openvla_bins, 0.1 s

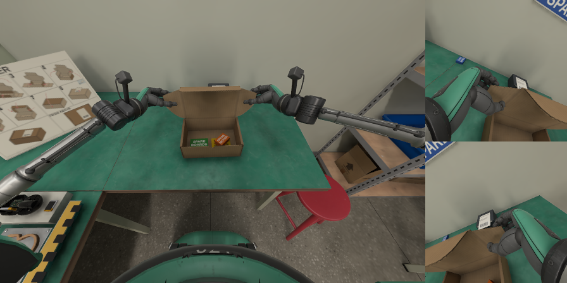R 141 -170 547, -80 0 59, 41 -72 56, 40, tips 15 19 125, 21 74 125, 4 74 125, -13 75 122, -27 77 109. L -159 -160 541, 77 -4 63, 48 70 -53, 40, tips 15 -19 125, 21 -74 126, 4 -74 126, -13 -75 122, -27 -77 109. Base. Head 0 46. Camera 1308, 0 -62 -79

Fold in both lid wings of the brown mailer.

127 129 128 128 128 128 106 128 128 128 128 128 128 128 128 128 128 128 128 128 128 128 128 128 128 128 128 128 107 128 128 128 128 128 128 128 128 128 128 128 128 128 128 128 128 128 128 128 128
